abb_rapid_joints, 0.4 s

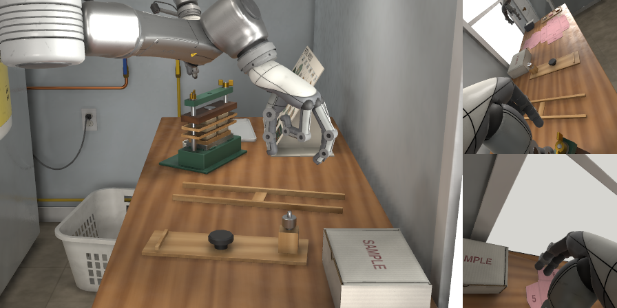R joints 90 69 -87 111 63 -81 97, 703 -296 302, 0 0 -100, 86 -51 0, 66, tips 12 10 134, 26 92 136, 7 92 135, -11 44 71. L joints 106 104 -110 104 140 -62 -66, 502 485 279, 0 0 -100, -35 94 0, 18, tips 15 -27 134, 16 -75 135, 7 -47 80, -11 -43 71. Torso joints 733. Base. Camera 584 -1365 639, 1 95 -31, 100 -1 0
T_ROB_R: MoveAbsJ [90.5,68.6,-86.6,111.1,62.6,-80.7,96.8], vmax, fine, tool0;
T_ROB_R: g_MoveTo 66.1;
T_ROB_R: Set_thumb [11.9,9.7,134.0];
T_ROB_R: Set_index [25.6,91.8,135.7];
T_ROB_R: Set_middle [6.9,92.2,135.1];
T_ROB_R: Set_ring [-10.8,43.6,71.4];
T_ROB_L: MoveAbsJ [105.7,104.3,-109.7,104.4,140.1,-61.7,-65.7], vmax, fine, tool0;
T_ROB_L: g_MoveTo 17.8;
T_ROB_L: Set_thumb [14.7,-26.9,133.9];
T_ROB_L: Set_index [16.4,-74.8,135.1];
T_ROB_L: Set_middle [7.1,-47.0,80.1];
T_ROB_L: Set_ring [-10.7,-43.4,70.9];
Set_torso [732.9];
Set_base [0.0,0.0,0.0];

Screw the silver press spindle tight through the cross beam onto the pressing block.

T_ROB_R: Set_thumb [11.8,10.0,133.9];
T_ROB_R: Set_middle [6.9,92.3,135.1];
T_ROB_R: Set_ring [-10.8,43.9,71.0];
T_ROB_L: g_MoveTo 50.2;
T_ROB_L: Set_thumb [10.6,-4.3,135.7];
T_ROB_L: Set_index [19.9,-98.2,137.0];
T_ROB_L: Set_middle [4.4,-63.9,116.0];
T_ROB_L: Set_ring [-10.7,-43.0,70.8];
